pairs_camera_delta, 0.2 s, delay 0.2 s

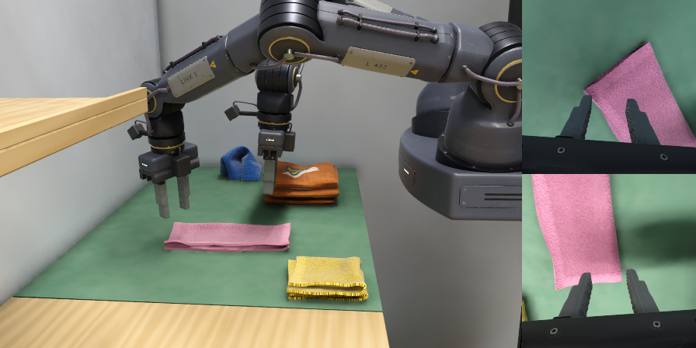R 18 22 1140, -6 96 27, 12 -26 96, 41. L -171 66 1090, 4 93 37, 67 -30 68, 40. Base. Camera 1192, -2 -97 -25

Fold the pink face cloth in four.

R: position x=-9 y=-23 z=+35 rotation rx=-0.6 ry=-0.4 rz=+2.1 | L: position x=-2 y=-5 z=+6 rotation rx=-0.8 ry=+14.1 rz=+3.4 | base forward=+0 left=+0 turn_left=+0.0
